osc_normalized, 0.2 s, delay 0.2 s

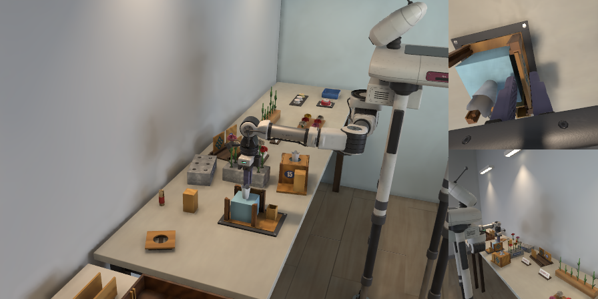R 603 436 924, 0 0 -100, 1 -100 0, 19. Base. Camera 136 1923 1742, 33 -86 -40, -93 -36 2

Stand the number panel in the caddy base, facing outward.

[0.258, -0.186, 0.012, 0.000, 0.001, 0.153, 0.18, 0.000, 0.000, 0.000]
